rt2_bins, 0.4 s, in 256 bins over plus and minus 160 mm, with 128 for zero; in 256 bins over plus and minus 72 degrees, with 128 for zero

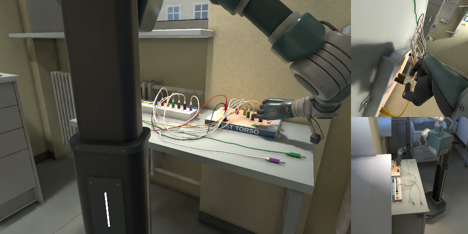R 361 -435 68, 93 13 -34, -15 99 -5, 10, tips 17 30 106, 17 65 108, 6 44 73, -10 41 62, -21 39 58. Base. Camera -495 -178 338, 94 10 -32, 11 -99 1

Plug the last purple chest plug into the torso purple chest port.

0 75 132 140 104 165 143 229 128 128 128 128 128 128 128 128 129 128 128 130 128 128 129 128 128 128
